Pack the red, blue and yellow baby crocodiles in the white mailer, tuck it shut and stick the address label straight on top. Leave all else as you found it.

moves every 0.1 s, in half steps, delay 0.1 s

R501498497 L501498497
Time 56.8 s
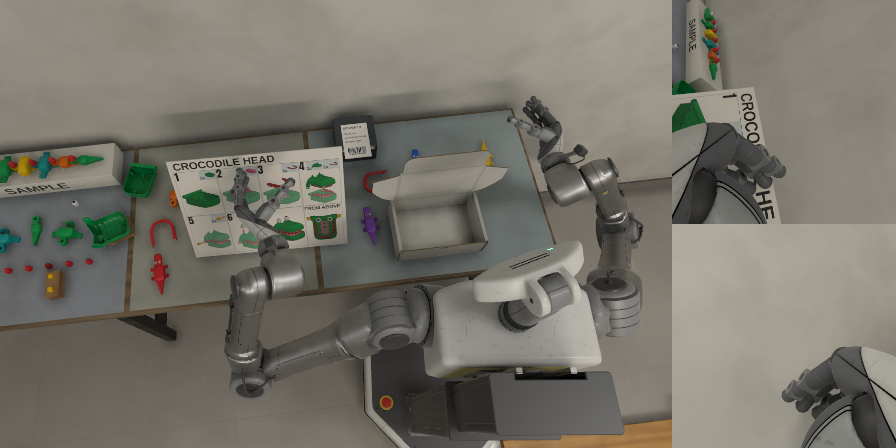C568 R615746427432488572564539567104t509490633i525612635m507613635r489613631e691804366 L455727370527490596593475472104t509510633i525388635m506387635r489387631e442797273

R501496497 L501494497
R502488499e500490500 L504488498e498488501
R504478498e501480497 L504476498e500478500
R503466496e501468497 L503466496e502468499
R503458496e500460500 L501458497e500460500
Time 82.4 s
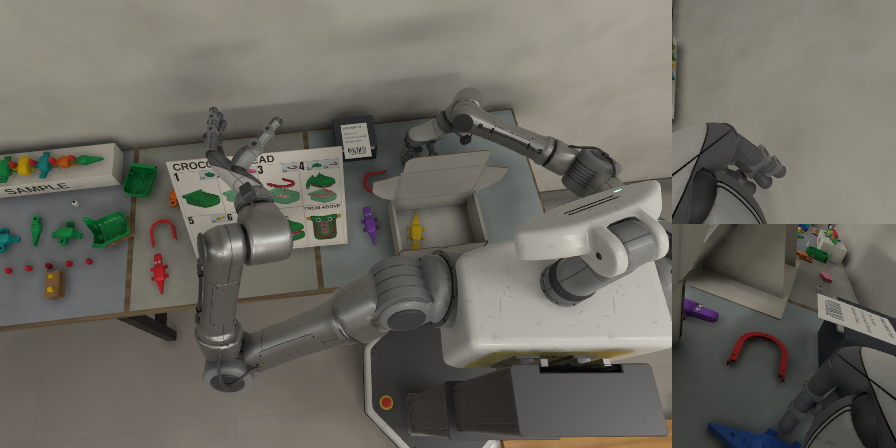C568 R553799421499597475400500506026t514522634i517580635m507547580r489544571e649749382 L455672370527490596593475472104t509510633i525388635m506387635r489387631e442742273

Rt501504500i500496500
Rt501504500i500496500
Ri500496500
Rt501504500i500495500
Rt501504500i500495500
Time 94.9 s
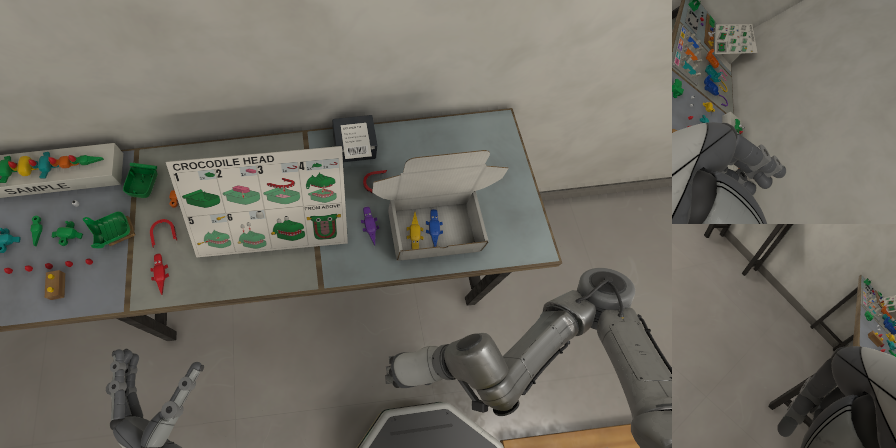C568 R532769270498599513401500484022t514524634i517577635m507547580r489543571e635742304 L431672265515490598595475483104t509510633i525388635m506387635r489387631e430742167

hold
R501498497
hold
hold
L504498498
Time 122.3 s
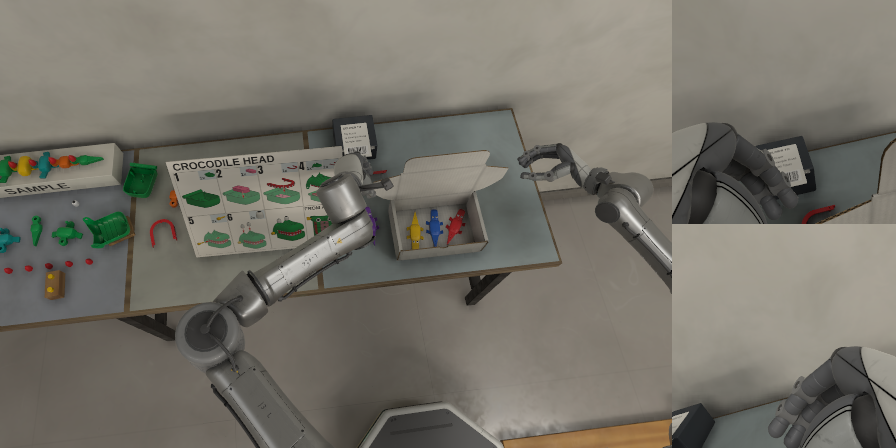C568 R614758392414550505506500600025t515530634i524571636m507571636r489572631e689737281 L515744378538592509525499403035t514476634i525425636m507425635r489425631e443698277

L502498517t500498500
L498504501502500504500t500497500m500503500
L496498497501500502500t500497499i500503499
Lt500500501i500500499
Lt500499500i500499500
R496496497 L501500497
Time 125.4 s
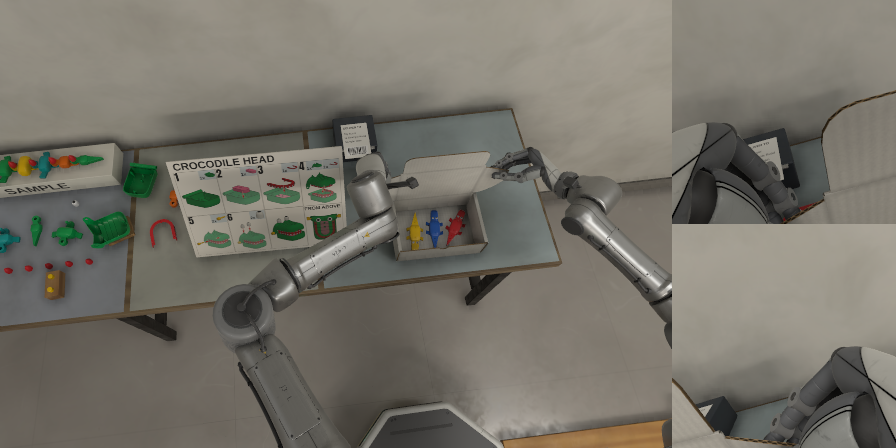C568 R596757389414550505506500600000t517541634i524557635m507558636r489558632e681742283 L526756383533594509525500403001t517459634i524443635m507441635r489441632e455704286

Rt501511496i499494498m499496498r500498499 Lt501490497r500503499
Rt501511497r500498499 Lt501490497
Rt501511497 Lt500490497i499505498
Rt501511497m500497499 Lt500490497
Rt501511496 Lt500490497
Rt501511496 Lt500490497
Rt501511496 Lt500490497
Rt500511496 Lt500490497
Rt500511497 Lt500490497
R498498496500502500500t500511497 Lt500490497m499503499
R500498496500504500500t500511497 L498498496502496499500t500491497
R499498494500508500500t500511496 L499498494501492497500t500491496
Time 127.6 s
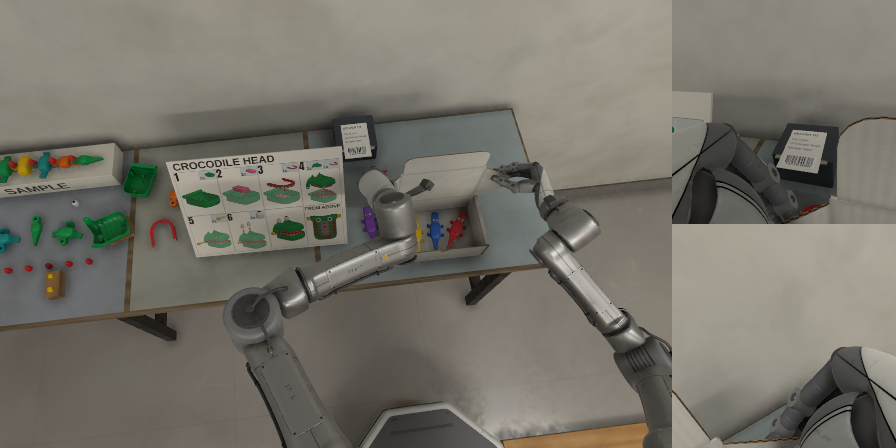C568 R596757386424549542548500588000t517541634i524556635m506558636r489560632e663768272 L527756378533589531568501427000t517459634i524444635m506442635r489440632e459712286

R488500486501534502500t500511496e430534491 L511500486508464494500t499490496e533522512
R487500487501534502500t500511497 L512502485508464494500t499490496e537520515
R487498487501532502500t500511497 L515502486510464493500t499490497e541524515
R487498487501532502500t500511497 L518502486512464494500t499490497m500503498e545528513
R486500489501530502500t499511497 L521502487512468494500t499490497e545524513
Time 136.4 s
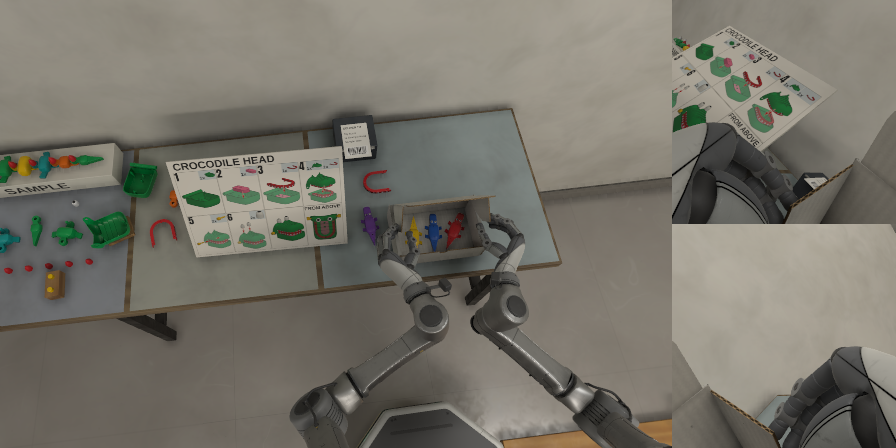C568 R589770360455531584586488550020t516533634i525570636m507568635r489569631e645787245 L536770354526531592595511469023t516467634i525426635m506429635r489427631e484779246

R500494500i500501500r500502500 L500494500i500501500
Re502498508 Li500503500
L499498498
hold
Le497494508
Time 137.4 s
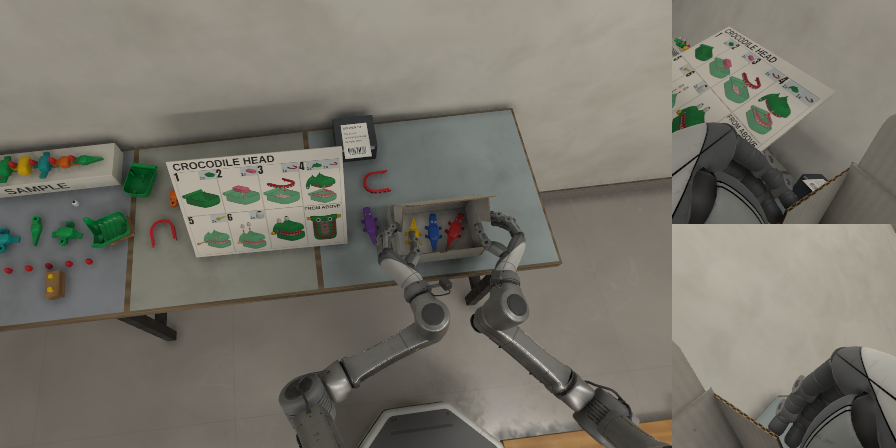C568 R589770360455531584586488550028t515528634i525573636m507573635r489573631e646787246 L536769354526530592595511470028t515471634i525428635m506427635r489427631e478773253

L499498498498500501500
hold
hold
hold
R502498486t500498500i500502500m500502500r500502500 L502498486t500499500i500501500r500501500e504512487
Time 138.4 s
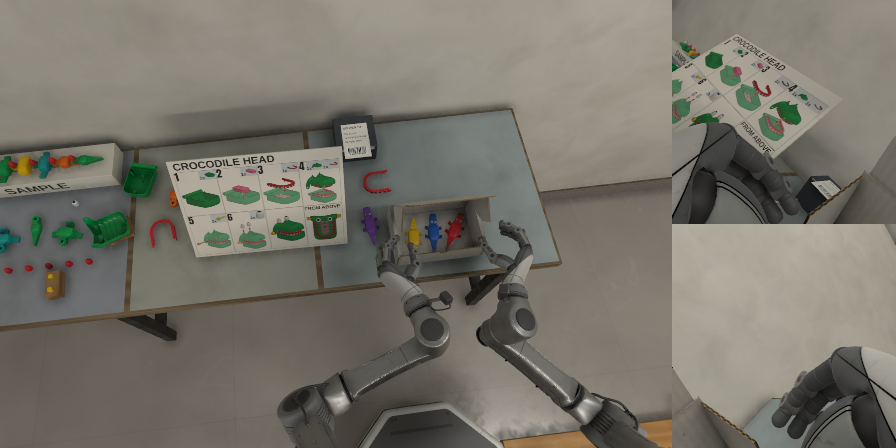C568 R593768350455531584586488550048t513519634i525583636m507584635r489584631e649788239 L535768344526531591594511469024t515469633i524430635m506427635r489428631e477777247

R561478487497482495500t499495500 L486440469497504508500t500501501e480490505
R543492514495468487500 L534426492497506515500i500499500e522484547
R527504536494458483500 L572422509497508520500e553480574
R515512546493452481500 L584426516495508521500e566474581
R508514547492448479500 L586426515493508522500e574468584
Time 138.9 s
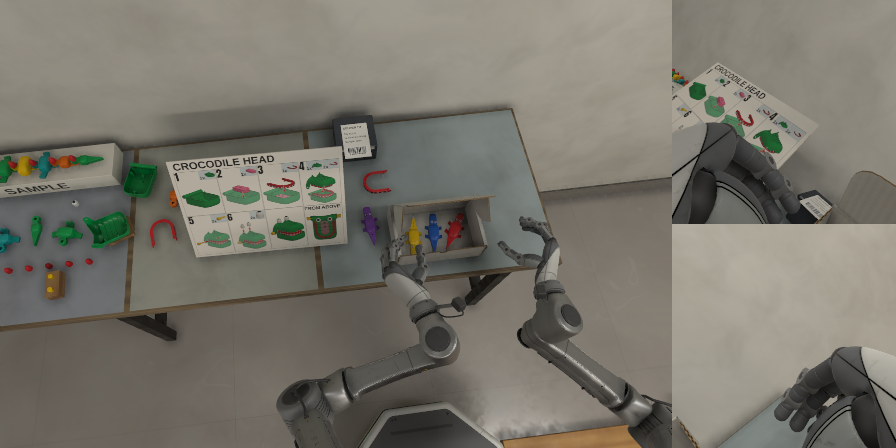C568 R604766352439539569570484570060t512513634i525589636m507589635r489590631e671780238 L540752339526537589591520465026t515471634i525429635m506429635r489428631e477774251

R504512547492446479500 L584426516493510522500e570456585
R504512547492448479500 L585428517491514527500e560440591
R503514550491448478500 L582432521490516534500e556430588
R503514550489448479500 L572444522488518542500e544430574
R503512550489448479500 L560456526486520547500e533430564
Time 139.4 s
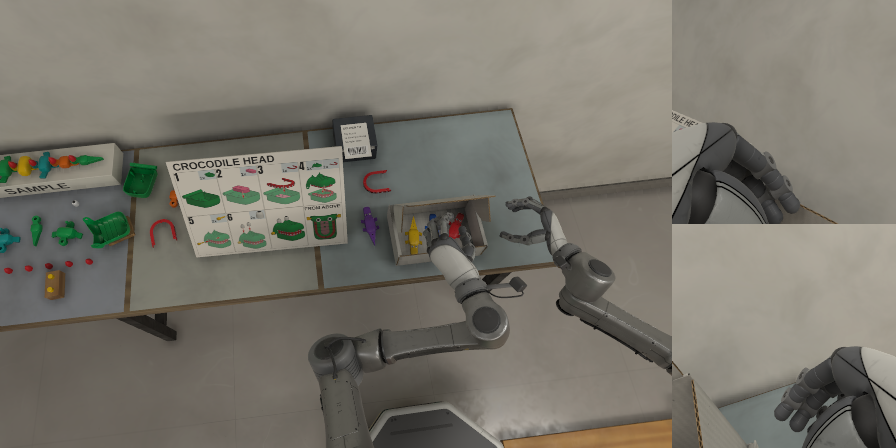C568 R604772363424556533526480594060t512513634i525589636m507589635r489590631e694754256 L562734345524551583579539453026t515471634i525429635m506429635r489428631e494762274

R503512550492448479500 L546470524484522548500e515434553
R503514550492448479500 L534480523484524548500e505438545
R502512553491448478500 L530486523484524548500e500440540
R505510554493450477500 L528488524484522548500e504440538
R505508554494452479500 L527488522486522547500e506440535
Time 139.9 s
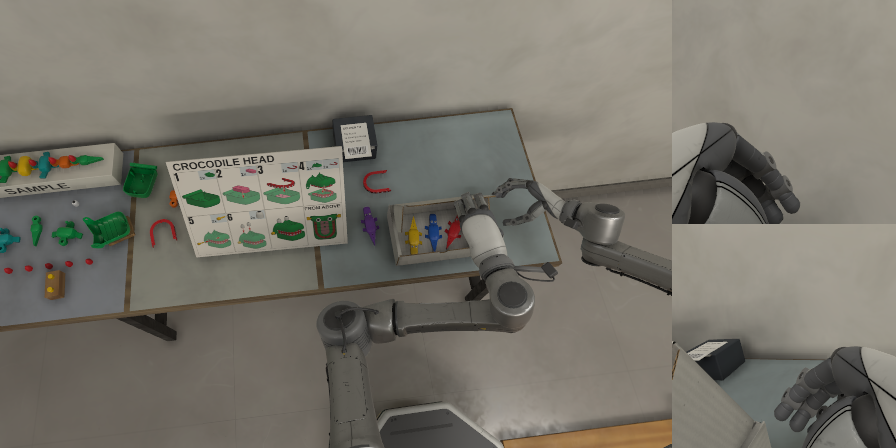C568 R604777375429570492477487597060t512512634i525589636m507589635r489590631e694718284 L573729352511571570546559433026t515471634i525429635m506429635r489428631e499745287

R503510546494454479500 L528488520487520545500e508442529
R498506537495460480500 L524490517488518538500e510448524
R496506527495466485500 L520492512490514530500
R496504518496478488500 L512496505492510520500
R496502509498486492500 L505496502495506512500
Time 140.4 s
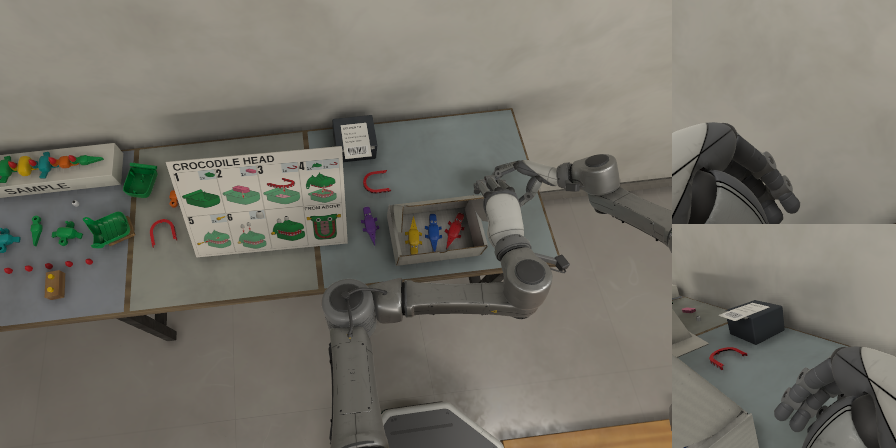C568 R605780385447578466444498583060t512512634i525589636m507589635r489590631e670704306 L579728356495579561513561422026t515471634i525429635m506429635r489428631e501731295

L502496499498504505500
R498498496
hold
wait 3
R496498496 L496498497
hold
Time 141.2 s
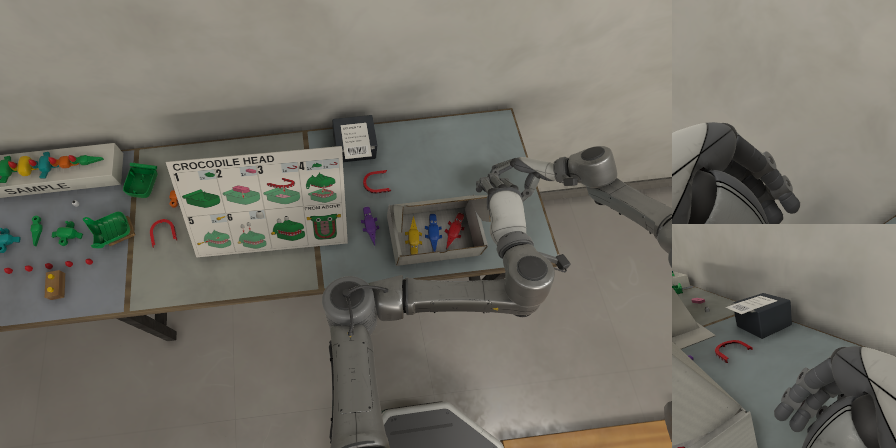C568 R605780386450579463440500580060t512512634i525589636m507589635r489590631e665705308 L580728357493580560509560421026t515471634i525429635m506429635r489428631e502729296

hold
hold
R488500495 L496504502
R477506494 L497512504
R461514493 L497522508
R449518492 L496528511502500499500
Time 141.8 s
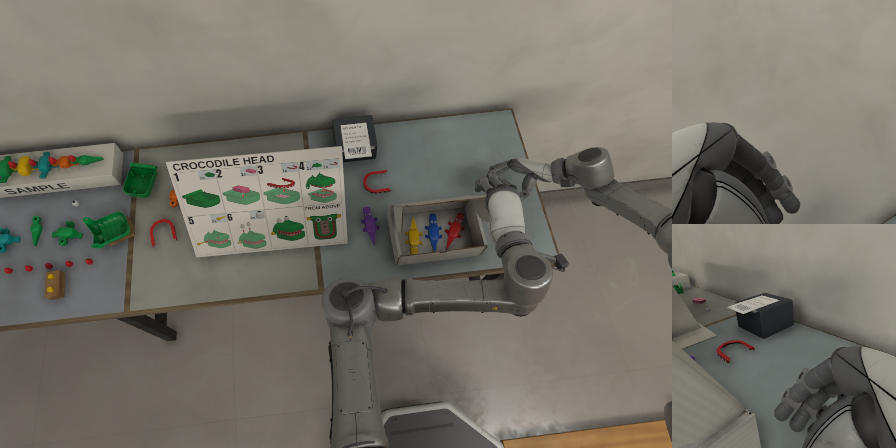C568 R603781385450579463440500580060t512512634i525589636m507589635r489590631e664705308 L579729357493580560509560421026t515471634i525429635m506429635r489428631e501730295

R447518489 L496530513503500501500
R453514483 L497530513e494508496
R468508481 L498524510e495504498
R481502480 L498516505502500499500
R491498487 L498508501
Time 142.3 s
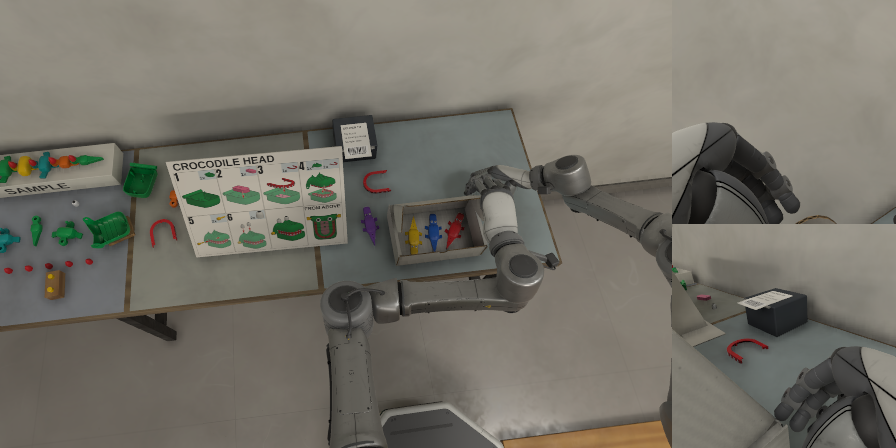C568 R591786382451579463440500580060t512512634i525589636m507589635r489590631e661707309 L579737361492579561509561421026t515471634i525429635m506429635r489428631e500732294

hold
hold
Lt500498500i500502500r500501500
Lt501494500i500505500m500504501r500504500
Lr500504500
Lt501495500i500505500m500504500r500504500
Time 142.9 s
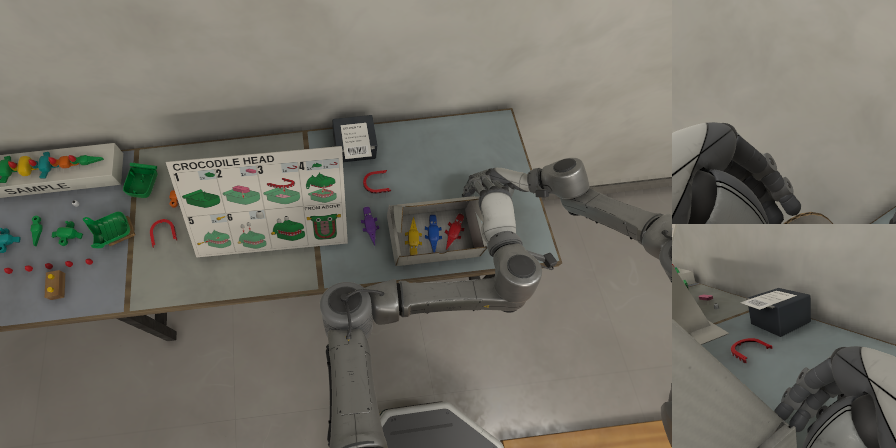C568 R590786381450579463440500580060t512512634i525589636m507589635r489590631e662707309 L579738362493579561509562422020t516467634i525432635m506431635r489430631e500733294

Lt501495500i500505500m500506500r500504500
Lt501496500i500505500r500504500
Lt501496500i500505500m500505500r500505500
Lt501496500i500505500m500506500r500505500
Lt501496500i500505500m500506500r500505500
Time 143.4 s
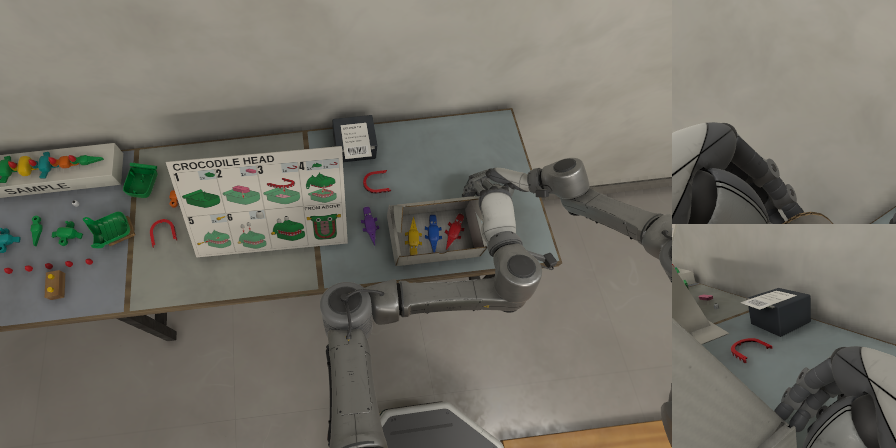C568 R590786381450579463440500580060t512512634i525589636m507589635r489590631e662707309 L579738362493579561509562422006t517460634i525439636m506438636r489437631e500733294

Lt501495500i500505500m500506500r500505500
Lt500499499i500502499m500501499r499505500
Lt501491497i499505498m500502498r499507500
Lt502483493i498508496m500504497r500502499
Lt502479492i498510496m500505498r501504498
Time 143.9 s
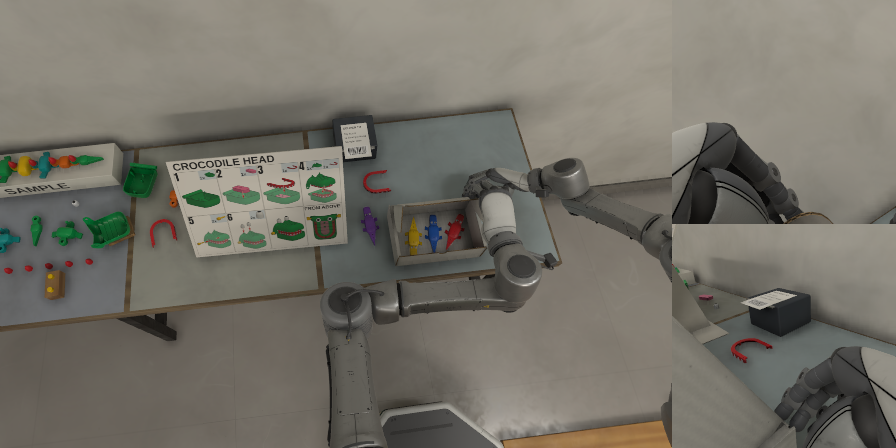C568 R590786381450579463440500580060t512512634i525589636m507589635r489590631e662707309 L579738362493579561509562422000t517459634i525443635m506442635r488443632e500733294

Lt502480492i498509496m500505498r501505498
Lt502480492i498510496r500504498
Lt502481492
Lt502481492r500504498
Lt502481493r500503499
Lt502481493
Lt502481493
L498498496504500500500t502481493r500504498
L497500495509500500500t502481493
L497504490519500502500t502481493
L497508486526500503500t502481493
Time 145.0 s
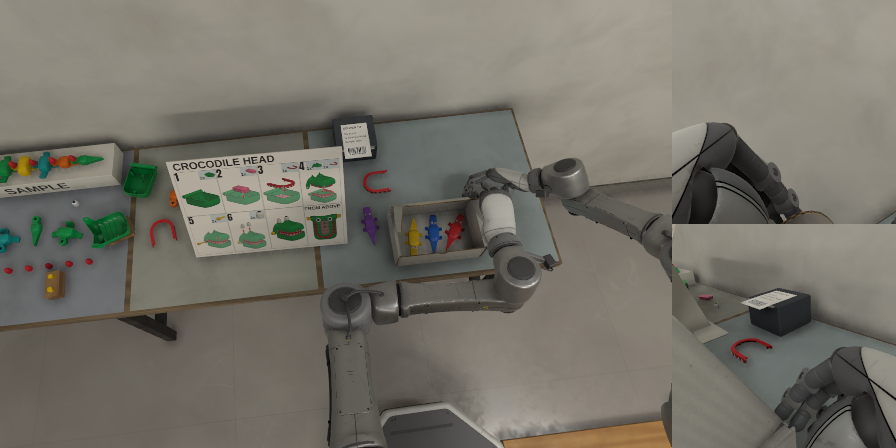C568 R590786381450579463440500580060t512512634i525589636m507589635r489590631e662707309 L579738362493577563509564424000t517457634i525443635m507443635r489442632e500733294

L498512483530500503500t501481493
L500514482535500502500t501481493e496514493
L500516482538500503500t501481492e499512494
L501518484538500503500t501482492e504514494
L500522482536500504500t501482492m499506497e507518492
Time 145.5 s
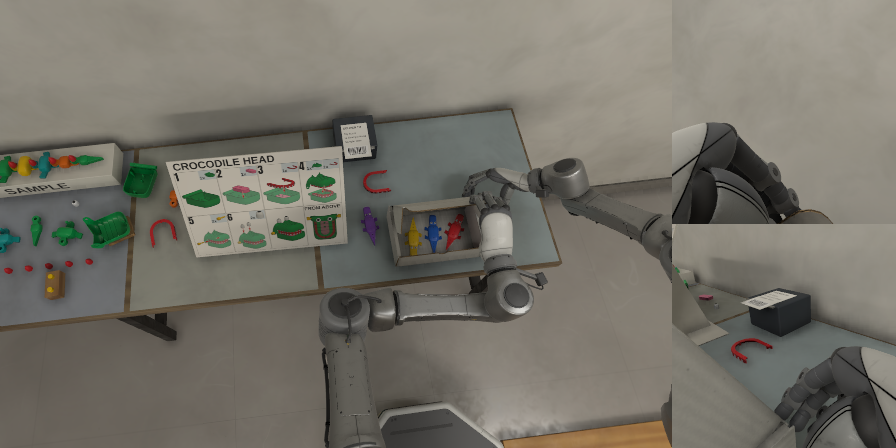C568 R590786381450579464440500580060t512512634i525589636m507589635r489590631e662707309 L579740359491556582506583444000t517457634i526443636m507442636r489441632e498737292

L500526482536500504500t501482493i497511495e509518491
L500530482538498503500t501483493e513520491
L499534485537498502500t501483494i497512495r500506497e517522489
L498540487535500502500t501483494
Ri500496500 L499540489533500503500t501484494e520534481
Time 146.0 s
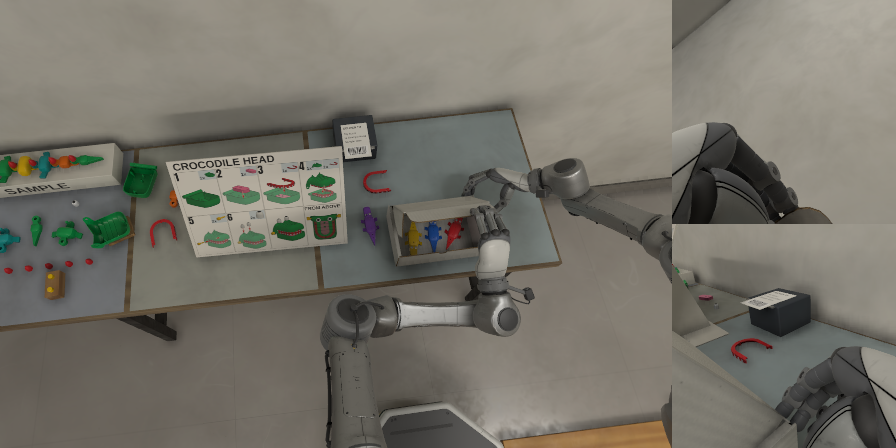C568 R590786381450579464441500580062t512512634i525593636m507589635r489590631e662707309 L580745354489526596503597474000t518456633i525442636m506441636r488440632e501742290

Ri501492500 L498542492526500503500t500484494e519544475
Ri501491500 L497542495519500502500t500485494e517538476
Ri501490500 L496544500512500501500t500485494
Ri501489499 L497542504t500485495r501505498
Ri501488499 L496538504t500484494
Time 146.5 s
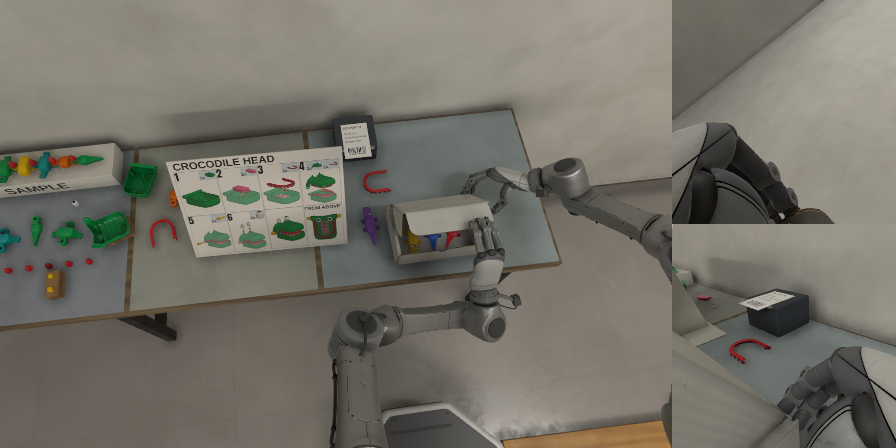C568 R590786382450579464441500581064t512512634i525595635m507590635r489590631e662707309 L580753351489504599500600496000t518456633i525442636m506441636r488441631e505750285

Ri500488499 L497528504t500483493r500502499
Ri500488500 L496516502t500482493
Ri500488500 Lt500481493
Lt500481493i498511496r500501500
Ri500488500 Lt500481493
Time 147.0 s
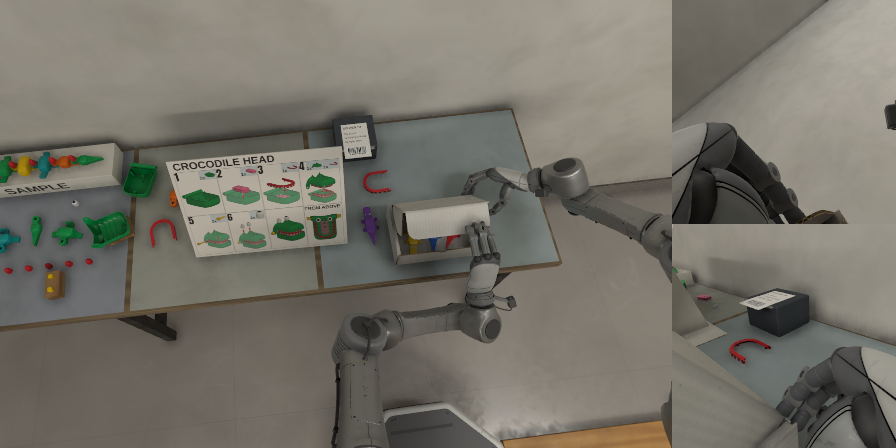C568 R590786381450579464441500581062t512512634i525591635m507589635r489590631e662707309 L580759351489503599500600497000t517458634i525443635m506442635r489443630e506753283

Lt500485495i498508497m500504498
L497510504t500495499i499503499m500502500r500500499
L497516504t500501500i500499500m500499500
Ri500489499 L497520504493498499500r500499500
L499518503484500499500t500499499i500500499m500500499
L498516501474500497500t500499499i500500499m500500499r500498500
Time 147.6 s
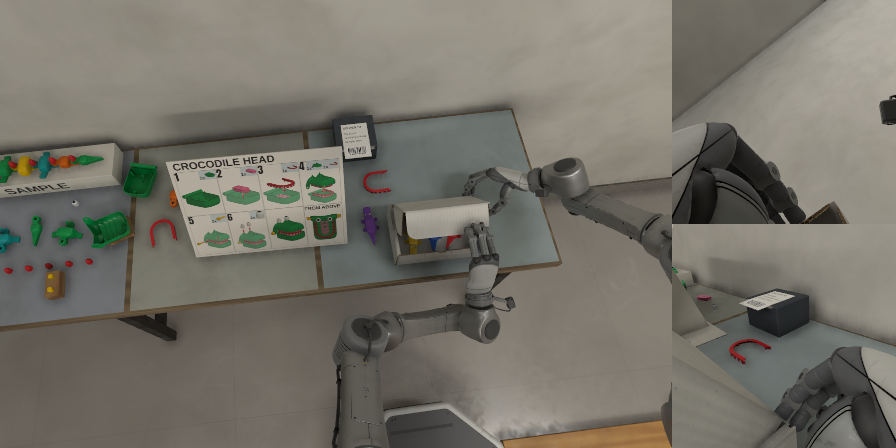C568 R590786381450579464441500581060t512512634i525588636m507589635r489590631e662707309 L580762352489504599500600496006t516462635i525440636m506439636r489443630e507754282

L496514502467500497500t500500499i500498499m500500499r500496500e484502499
Ri501494499 L498512501464500496500t500502499i500494500m500497499r500492501e484500499
Ri501495500 L498512501464500496500t499505498i500491499m500494498r500489501e486502498
Ri501496500 L498510501464498496500t499509498i500487499m500491498r500489501e487504497
Ri500498500 L498508501464498496500t499507500i499488499m500491499r500492500e487502497
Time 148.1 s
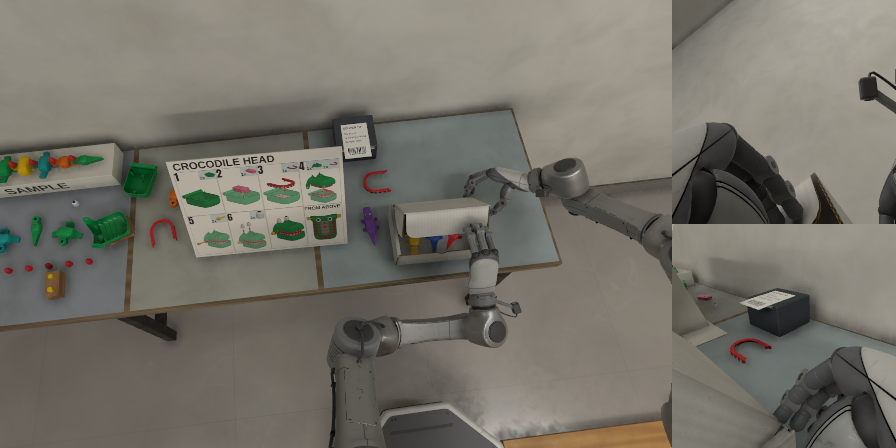C568 R590786381450579464441500581058t512512634i525585635m507589635r489590631e662707309 L580766352489530595503595470017t516466634i525433635m506432635r489434631e503755281

Ri500498500 L496506502464500496500i498492499m500496500
Ri500499500 L495506503464500496500i498496500m500500501r500498500
Ri500499500 L496504504465500498500i499499500m500502501
Ri500499500 L497500504467500497500i500502501
Ri500500499 L499498503471500497500i500504501m500501500e500494504
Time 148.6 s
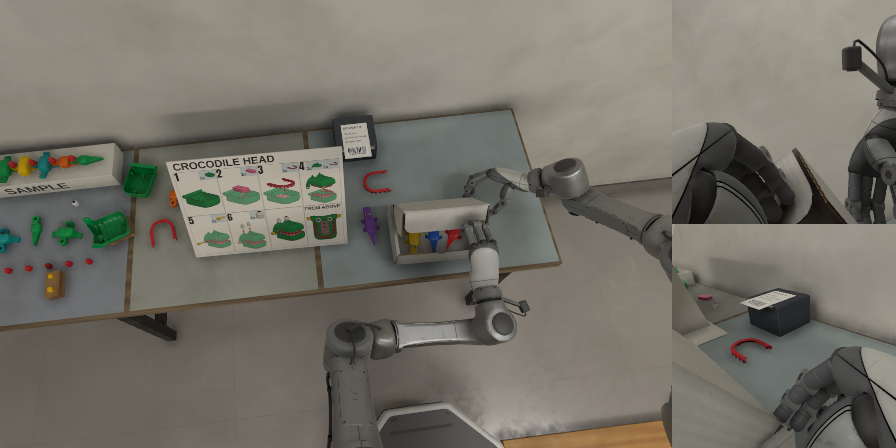C568 R590786381450579464441500580059t512512634i525586635m507589635r489590631e662707309 L580769352491559580507581442034t515473634i524420634m506425635r489426631e500755280

Ri500501500 L497496499479498497500i500505501
L499490489i501504501
Ri500501500 L501484479497500499500i501503501
L503474470
L502464465
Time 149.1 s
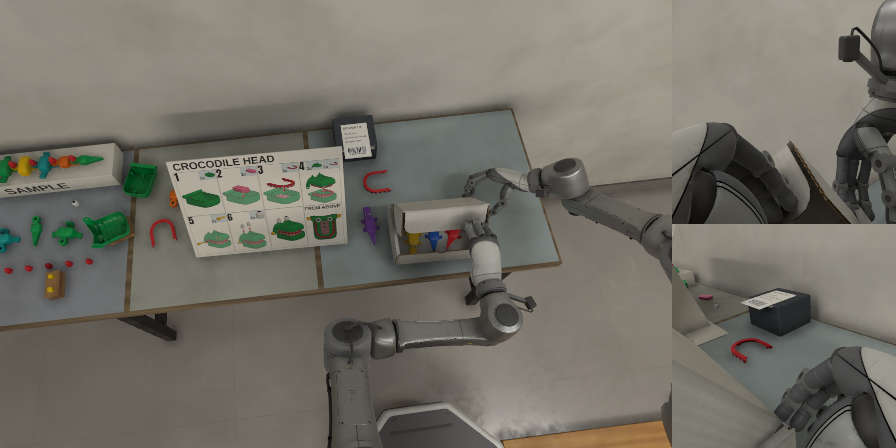C568 R590786381450579463440500580060t512512634i525588635m507589635r489590631e662707309 L580768350492571570508571430030t515473634i524426635m506426635r489426631e500755280

Ri500501500 L503458470e505490509
L502450477500500500500e505484513
L500440482496500500500e508480516
L500430487490500498500e512476519
L499428503484500499500
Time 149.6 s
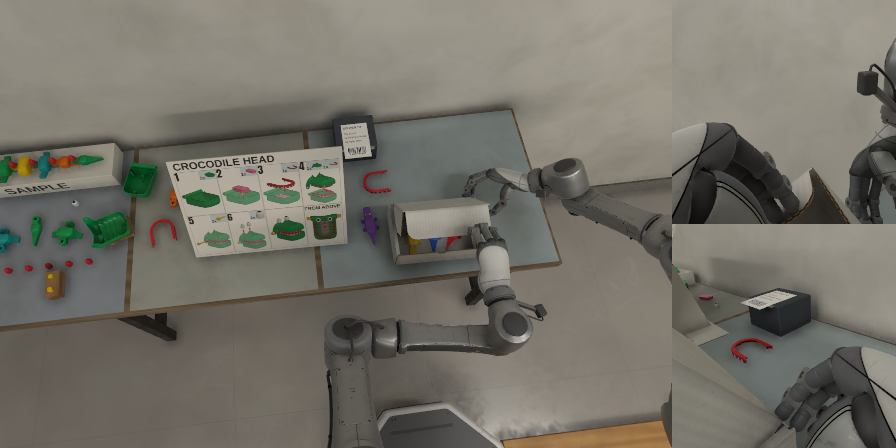C568 R590786381450579463440500580061t512512634i525589635m507589635r489590631e662707309 L581757343492572569508570429030t515473634i525427636m506426635r489426631e501753282

L497436520479500499500
L495458530481500498500
L495480530487500497500
L496492518
hold
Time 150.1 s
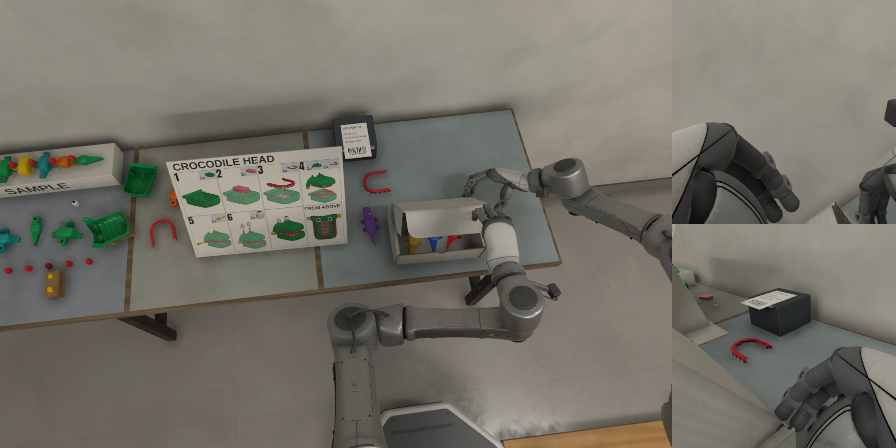C568 R590786381450579463440500580061t512512634i525589635m507589635r489590631e662707309 L581745348494582557509558419030t515473634i525427636m506426635r489426631e503747287

hold
L498498496500500500500
hold
hold
L496498509496500500500t500501500i500498500m500499500r500498500
L495498521493502499500t499504500i500494500m500495500r500495500e493486508
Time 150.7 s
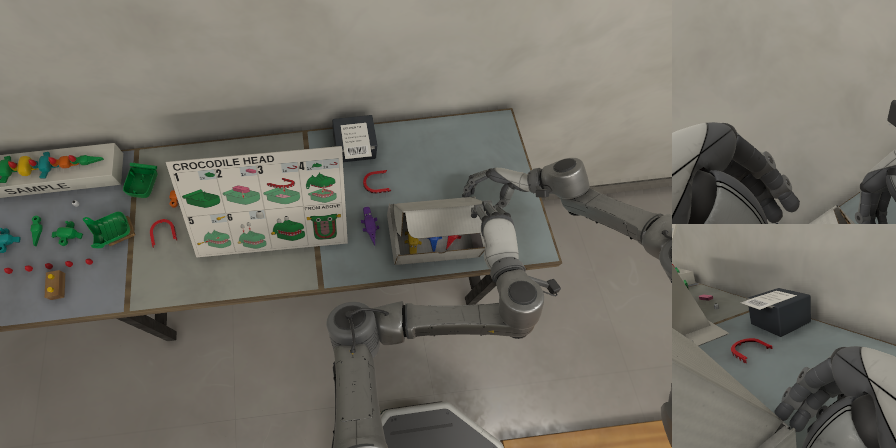C568 R590786381450579463440500580061t512512634i525589635m507589635r489590631e662707309 L581745349494582557509557418030t515473634i525427636m506426635r489426631e504746287

L494500532488506499500t499506500i500493500m500493500r500493500
L493508535488506499500m500495500
L493520526490504498500
L496532513
L497536508
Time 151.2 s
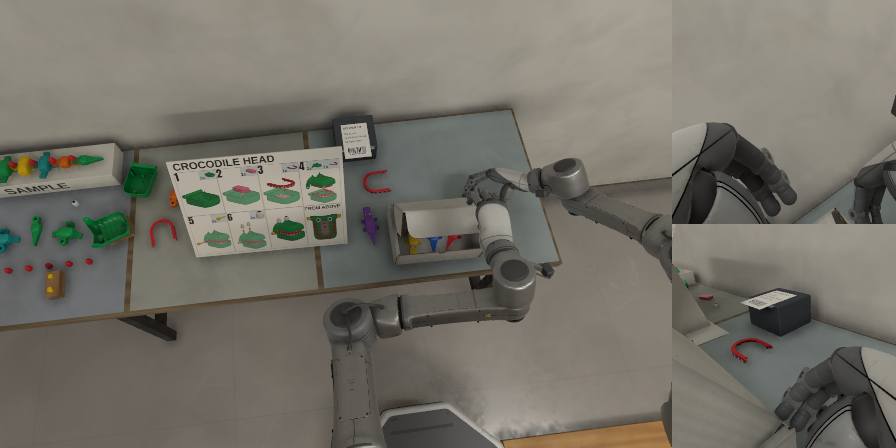C568 R590786381450579463440500580061t512512634i525589635m507589635r489590631e662707309 L580747356496587549507549413043t514479634i525420636m506420635r488419631e502744288

L499538512
L497536513504500500500e493508495
L497534508507500501500
L498534496509500500500t500501500
L499534485512500501500i500500499
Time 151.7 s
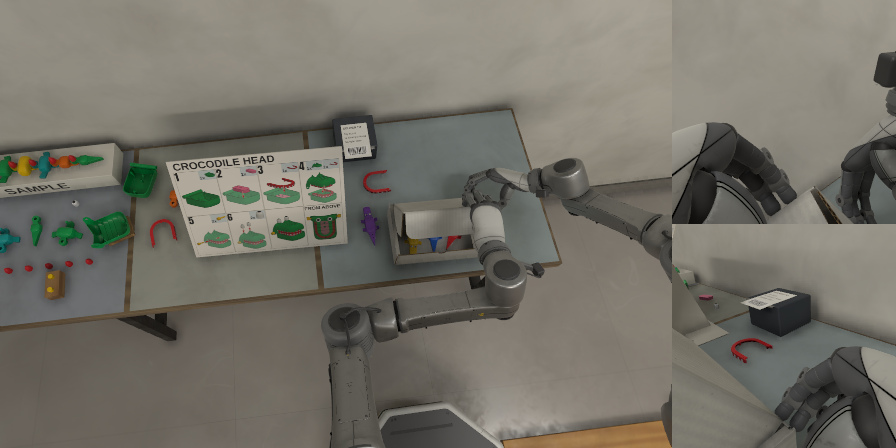C568 R590786381450579463440500580061t512512634i525589635m507589635r489590631e662707309 L579757359496586551507551414044t514479634i525419636m506419635r488419631e501747286

L499534480516502501500
L499534480516500501500
L498538483516500501500
L499538485516500501500e495518485
L498540487516500501500e495516485
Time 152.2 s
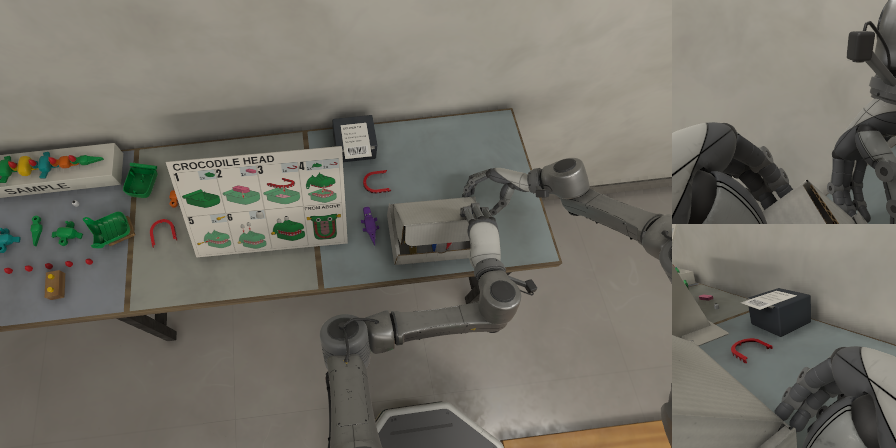C568 R590786381450579464440500580061t512512634i525589635m507589635r489590631e662707309 L580765356495579561506561421044t514479634i525419635m506419635r488419631e499754282

L496538488516500501500e497516486
L497536490513500500500e498516487
L498532492i500501501
L499518494497500499500
Ri500499501 L497504495487500500500
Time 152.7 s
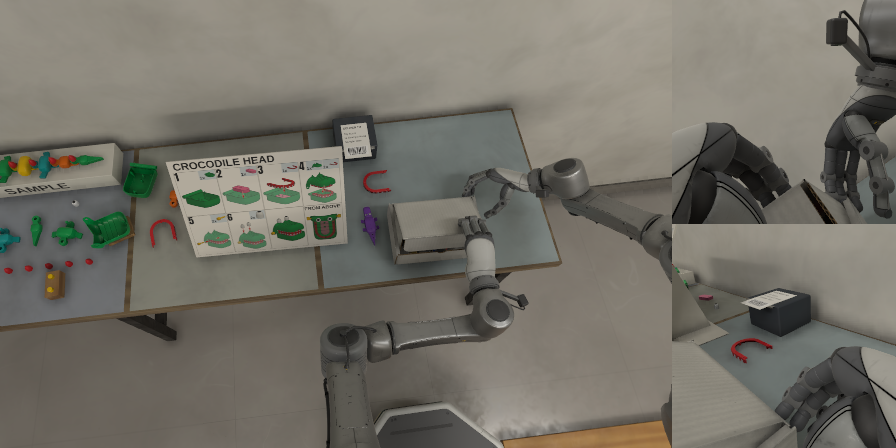C568 R590786381450579464440500580061t512512634i525590635m507589635r489590631e662707309 L580774353495572570505570429045t514480634i525419635m506419635r488419631e498758278

L497496495479500499500t500499500
L497496495474500497500
L498496492472500498500
L499498489472500498500i500503499m500502500
L499502489477500498500e505494506
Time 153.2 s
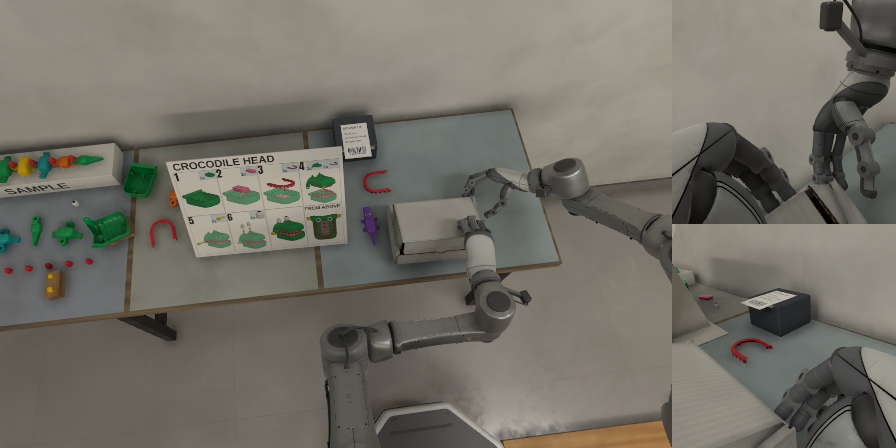C568 R590786381450579463440500580061t512512634i525589636m507589635r489590631e662707309 L580775352496583555506556417046t514480634i525418636m506418635r488419631e499758278

Ri500500499 L501508488481500498500m500503500e504496504
L499516489e504502498
L499522489
L499526489
L498526492m500504499
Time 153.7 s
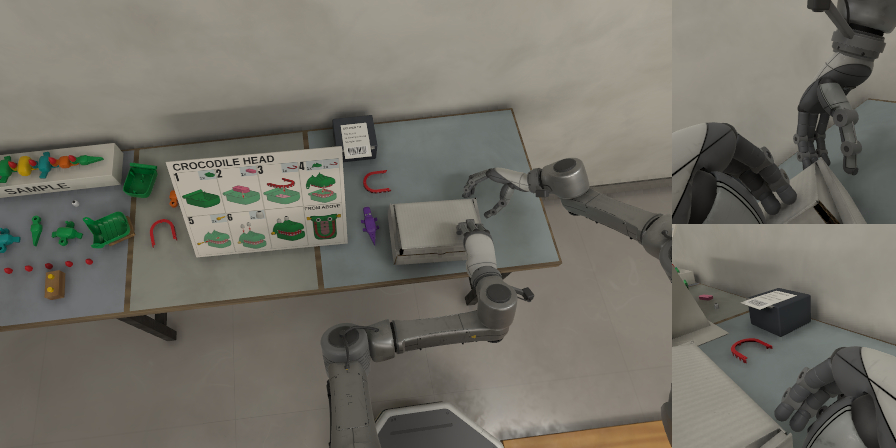C568 R590786381450579463440500580060t512512634i525589635m507589635r489590631e662707309 L580778349497590544507544411045t514480634i525420635m506418636r488419631e500758278

L499526494
L499522494i500499500
Lm500504499
hold
L497500499m500504499
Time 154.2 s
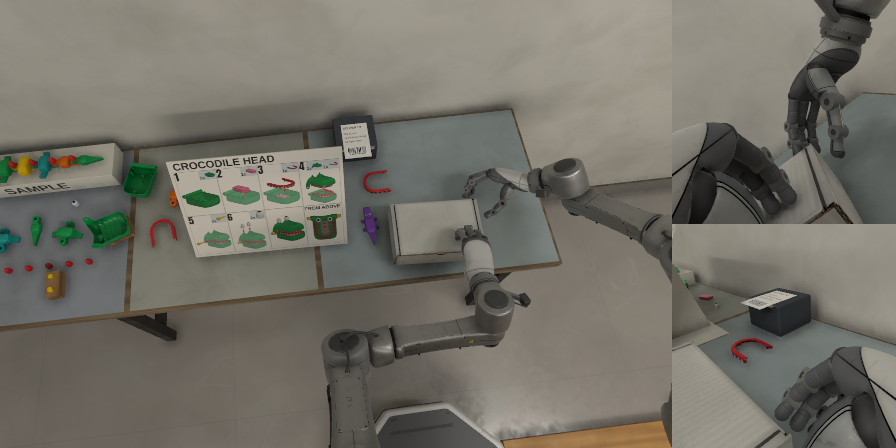C568 R590786381450579463440500580061t512512634i525589635m507589635r489590631e662707309 L580784348497590544507544411044t514480634i525420635m506418635r488419631e500760276

Lm500504499
R499498498 L497498499
R507496505 L497488495
R518492513 L498472492
R541482515 L500448487m500499500e501484515
R559468510500502500500 L500428482498500496500m500497501e501478520
R549444500499514503500 L498422487497496486500e500484513
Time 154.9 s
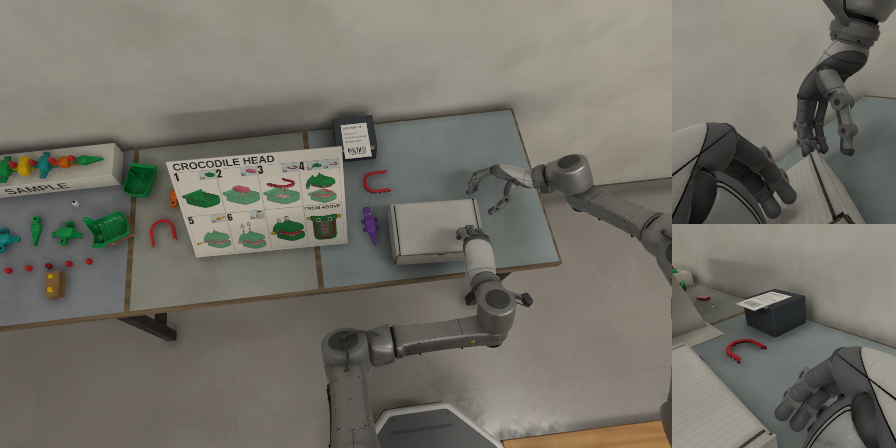C568 R594785384450579463440500580061t512512634i525589635m507589635r489590631e661707309 L580779347497590544507544410043t514480634i525420635m506422634r488419631e500759277

R518426491499528507500 L496426496495494473500e497496504
R482412482498538510500 L491434505494492461500e496506496
R461410480498544510500 L489444510492490453500e495512489
R454418481498540510500 L489456510492490457500
R461434484499532507500 L493464508494492465500
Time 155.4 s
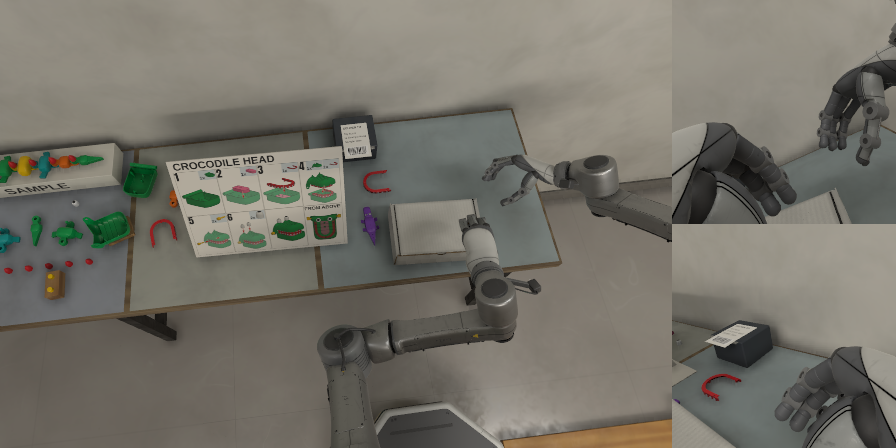C568 R597766383438575477463498593061t512512634i525589635m507589635r489590631e677693302 L580761346519590540522535409044t514480634i525420635m506420635r488419631e498759277

R474456489498522505500 L496476506496494475500
R485472492500514504500 L497484504499496485500
R491488496
R496494497500502500500 L497496499
hold
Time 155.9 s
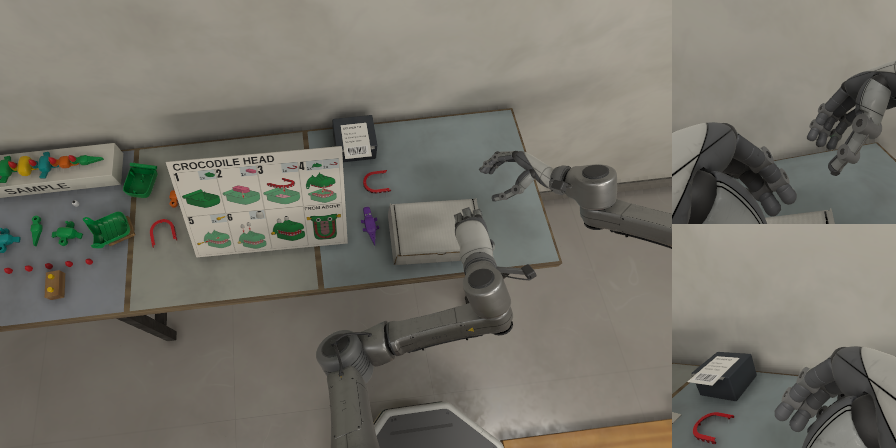C568 R591756381432572489481497598061t512512634i525589635m507589635r489590631e682689298 L580755348534586538533527409044t514480634i525420635m506420635r488419631e499761275

R498498496
L498498496 B501500501
B507501508
L499498498499500498500 B518502522
B529503537
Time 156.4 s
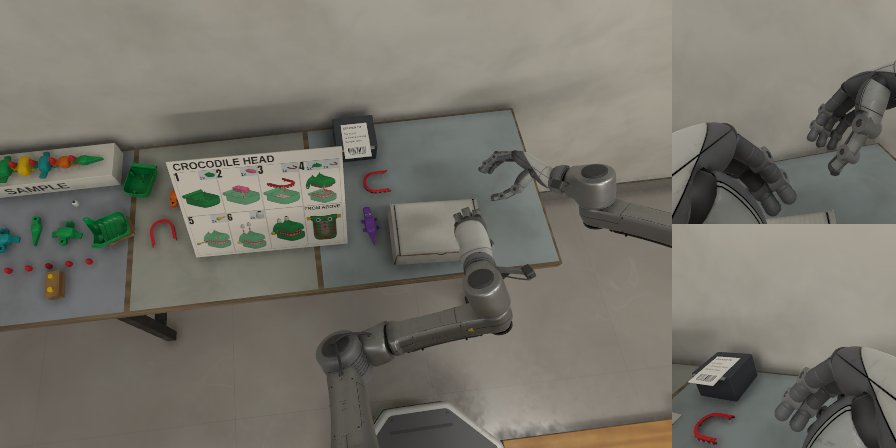C568 R589755381432572488480497598061t512512634i525589635m507589635r489590631e681688300 L579755348534586539533528410044t514480634i525420635m506420635r488419631e498761275

L492504506 B538504548
L493502504500500500500 B543506553
R498496496500500500500 B543506552
B537505546
B527503535
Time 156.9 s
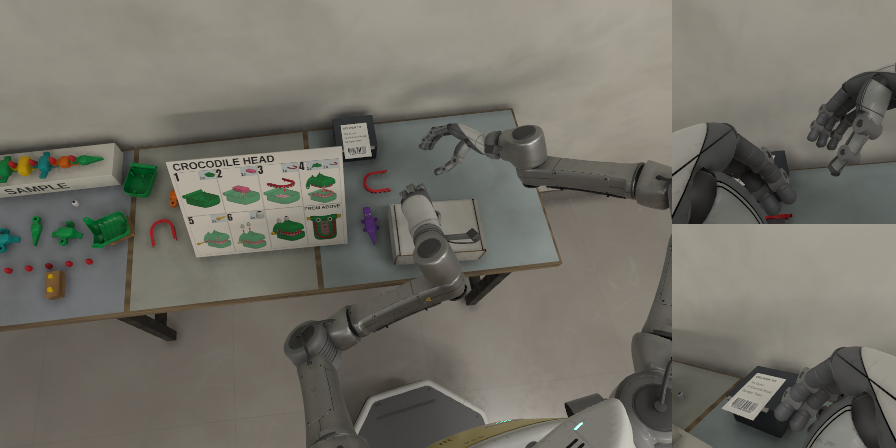C568 R551756402435572477465498593061t512512634i525589635m507589635r489590631e656688336 L546756367528586543548527416044t514480634i525420635m506420635r488419631e479761281

L506494490 B515502520
hold
hold
hold
hold
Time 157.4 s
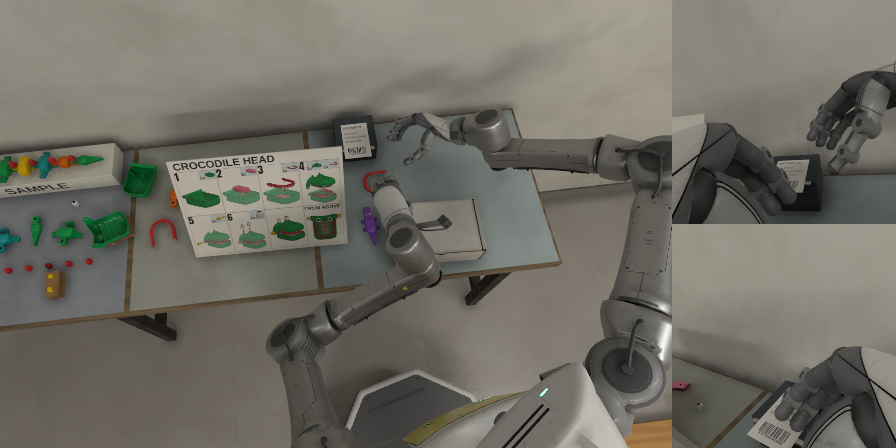C568 R537755406436572473458497591061t512512634i525589635m507589635r489590631e645688348 L534755372525586545553527420044t514480634i525419635m506420635r488419631e472761282

hold
L496500500
hold
hold
hold
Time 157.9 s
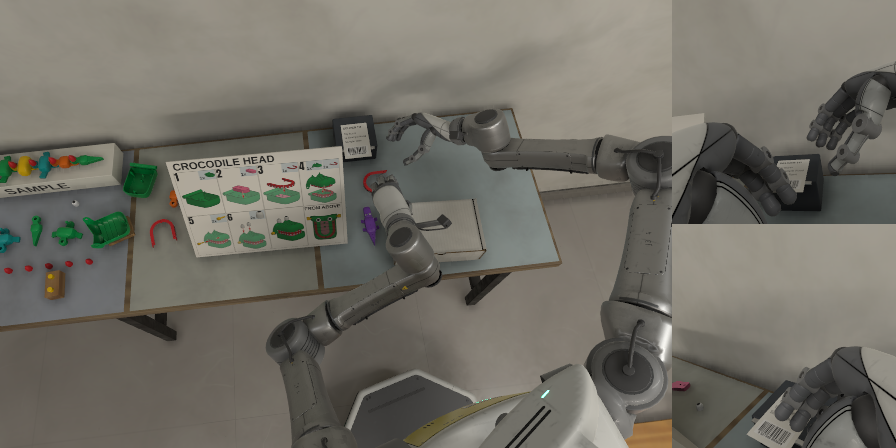C568 R536756406436572473458498591061t512512634i525589635m507589635r489590631e645688348 L533756372525586545553527420044t514480634i525419635m506420635r488419631e472761282

hold
hold
Rt500497500i499505501m499493498r500498500
Rt498490501i496512502m499477487r499482494
Rt497483500i494515501m499463467r499463476
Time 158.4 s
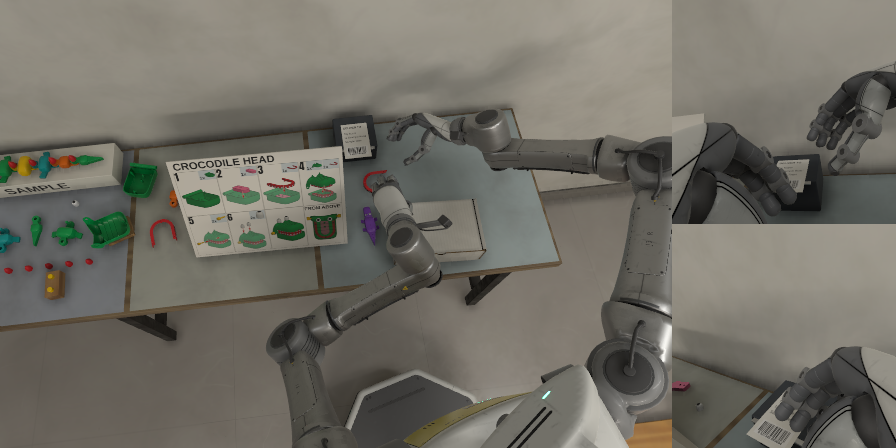C568 R536756406436572473458498591061t512512634i525590635m506588635r489589631e645688348 L534755372525586545553527420044t514480634i525419635m506420635r488419631e472761282

Rt497482499i493513499m501467454r500458451
Rt498488498i495511497r501474450
Rm501495483
Rm500499493r501501489
Rm500500495r501501496
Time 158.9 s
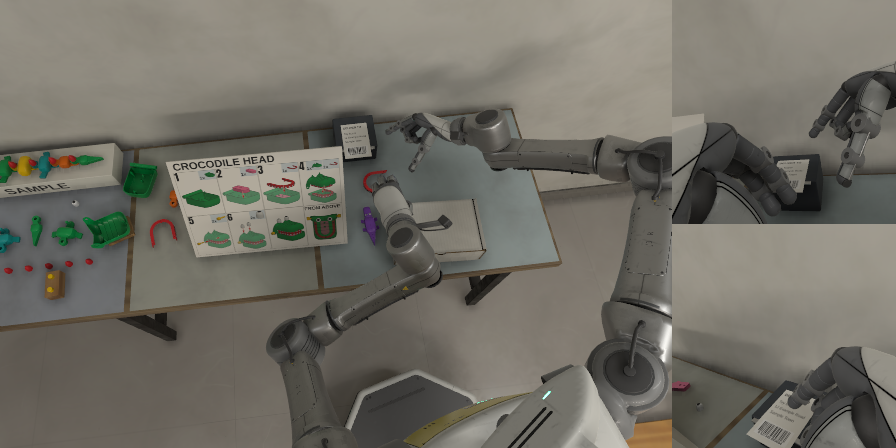C568 R536756406436572473458498591072t509491633i516611634m507547586r489543575e645688348 L534755372525586545553527420044t514480634i525419635m506420635r488419631e472761282

Rm500501496
hold
Rm500500499 Lt500501500i500497501m500502499
Lt499509501i498488502m499515491r500509497
Lt497520501i495478501m499530471r499525483
Lt496525499i494478499m500529459r500538457
